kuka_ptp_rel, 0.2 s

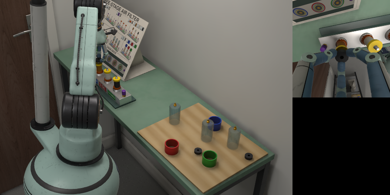R joints -58 39 80 -8 59 -167, 300 492 975, 0 -2 -100, -65 -76 2, 23, tips 0 -19 146, 18 10 146, -16 10 146. Torso joints 283. Base. Camera -465 -1045 1991, 45 67 -59, 83 -56 -1

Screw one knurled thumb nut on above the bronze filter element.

GRIP(8.1)
